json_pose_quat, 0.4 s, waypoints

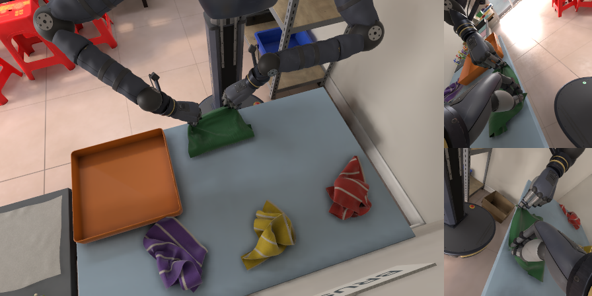R 288 -249 46, -7 0 -100, 7 100 0, 0, tips 15 39 126, 23 52 126, 6 50 127, -10 43 56, -22 42 51. L 265 -76 48, -7 0 -100, -1 100 0, 0, tips 20 -53 122, 23 -69 125, 6 -54 124, -10 -43 56, -22 -42 50. Base. Camera 829 -262 847, -44 10 -89, 28 96 -3
{"right": {"position": [0.288, -0.249, 0.046], "rotation": [0.036, -0.037, -0.999, 0.000], "gripper": 0.000, "thumb": [0.015, 0.039, 0.126], "index": [0.023, 0.052, 0.126], "middle": [0.006, 0.050, 0.127], "ring": [-0.010, 0.043, 0.056], "little": [-0.022, 0.042, 0.051]}, "left": {"position": [0.265, -0.076, 0.048], "rotation": [0.034, 0.004, -0.999, 0.001], "gripper": 0.000, "thumb": [0.020, -0.053, 0.122], "index": [0.023, -0.069, 0.125], "middle": [0.006, -0.054, 0.124], "ring": [-0.010, -0.043, 0.056], "little": [-0.022, -0.042, 0.050]}, "base": [0.000, 0.000, 0.000]}

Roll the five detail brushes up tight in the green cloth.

{"right": {"position": [0.288, -0.250, 0.035], "rotation": [0.027, -0.037, -0.999, 0.000], "thumb": [0.016, 0.059, 0.119], "index": [0.022, 0.044, 0.123], "middle": [0.005, 0.040, 0.122], "little": [-0.021, 0.042, 0.051]}, "left": {"position": [0.263, -0.076, 0.035], "rotation": [0.026, 0.004, -1.000, 0.001], "thumb": [0.017, -0.060, 0.118], "index": [0.023, -0.066, 0.124], "middle": [0.005, -0.050, 0.122], "ring": [-0.011, -0.043, 0.055], "little": [-0.021, -0.041, 0.051]}}
